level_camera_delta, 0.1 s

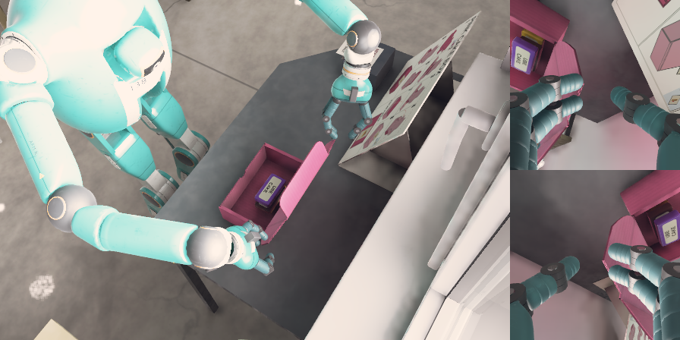R -92 1009 399, 34 88 33, -47 -14 87, 26, tips 0 -23 144, 12 20 146, -12 20 146. L 100 1008 684, -19 88 -43, 98 16 -11, 25, tips 0 23 144, 12 -19 145, -12 -19 145. Base. Camera 1185, -9 86 51, 99 11 0

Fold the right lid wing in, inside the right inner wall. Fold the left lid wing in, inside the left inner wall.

R500499500500500500503t500498501i500503501m500502501 L503500499499501499505t500501501i500496501m500497501
